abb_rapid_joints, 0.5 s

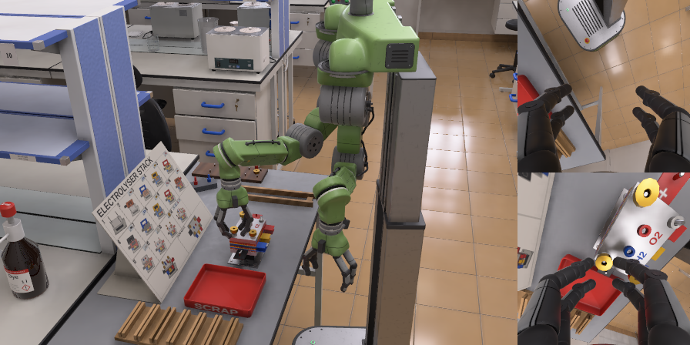R joints -45 -4 54 57 53 -134 -103, 391 134 125, -2 7 -100, -95 -32 0, 26, tips 18 -21 147, 18 21 147, -18 21 147, -18 -21 146. L joints 78 -64 53 120 54 -140 -58, 113 348 131, 0 0 -100, -83 56 0, 93, tips 18 54 147, 18 -54 147, -18 -55 146, -18 55 147. Torso joints 828. Base. Camera 180 1517 1076, 8 -88 -48, -100 -8 -4
T_ROB_R: MoveAbsJ [-44.9,-3.6,54.4,56.7,53.2,-133.6,-103.3], vmax, fine, tool0;
T_ROB_R: g_MoveTo 26.4;
T_ROB_R: Set_thumb [18.3,-21.3,146.8];
T_ROB_R: Set_index [18.4,21.1,146.7];
T_ROB_R: Set_middle [-18.4,20.6,147.0];
T_ROB_R: Set_ring [-18.4,-20.7,146.4];
T_ROB_L: MoveAbsJ [77.7,-63.6,52.5,119.9,54.0,-140.0,-57.6], vmax, fine, tool0;
T_ROB_L: g_MoveTo 92.6;
T_ROB_L: Set_thumb [18.4,54.2,146.6];
T_ROB_L: Set_index [18.4,-54.4,146.7];
T_ROB_L: Set_middle [-18.4,-54.6,146.5];
T_ROB_L: Set_ring [-18.4,54.8,146.5];
Set_torso [828.4];
Set_base [0.0,0.0,0.0];

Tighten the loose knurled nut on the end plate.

T_ROB_R: MoveAbsJ [-44.8,-4.0,55.0,56.2,52.3,-132.7,-98.9], vmax, fine, tool0;
T_ROB_R: g_MoveTo 6.1;
T_ROB_R: Set_thumb [18.3,-14.2,146.8];
T_ROB_R: Set_index [18.4,16.1,146.7];
T_ROB_R: Set_middle [-18.4,14.6,147.0];
T_ROB_R: Set_ring [-18.4,-16.7,146.3];
T_ROB_L: g_MoveTo 92.9;
T_ROB_L: Set_thumb [18.4,54.1,146.6];
T_ROB_L: Set_index [18.4,-54.9,146.6];
T_ROB_L: Set_middle [-18.4,-55.1,146.4];
T_ROB_L: Set_ring [-18.4,55.5,146.4];
